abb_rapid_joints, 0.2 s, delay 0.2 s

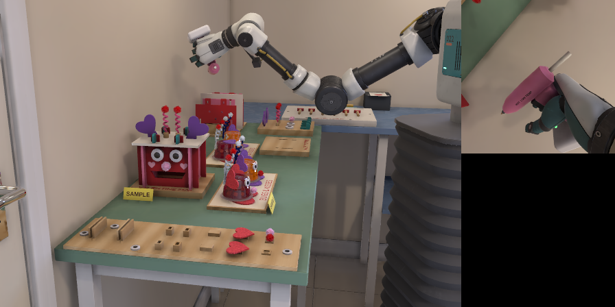R joints 48 23 83 -5 -70 -78, 636 -526 301, 35 -90 -26, 82 43 -38, 26, tips 11 -4 123, 20 38 112, 5 36 105, -8 23 73, -16 27 88. Torso joints 360. Base. Camera 774 1088 434, -14 -95 -27, -99 15 0
MoveAbsJ [48.1,23.3,83.2,-5.0,-70.3,-77.7], vmax, fine, tool0;
g_MoveTo 26.4;
Set_thumb [11.4,-4.4,123.5];
Set_index [19.6,37.6,111.6];
Set_middle [5.0,36.4,104.6];
Set_ring [-7.8,23.3,73.2];
Set_little [-16.3,26.6,87.9];
Set_torso [360.0];
Set_base [0.0,0.0,0.0];

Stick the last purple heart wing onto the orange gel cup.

MoveAbsJ [57.3,18.0,62.1,-1.0,-70.7,-53.7], vmax, fine, tool0;
g_MoveTo 26.6;
Set_thumb [11.5,-4.6,123.4];
Set_index [19.6,37.5,111.5];
Set_middle [5.0,36.3,104.5];
Set_ring [-8.2,24.5,67.5];
Set_little [-11.8,25.7,84.9];
Set_base [0.0,0.1,0.0];
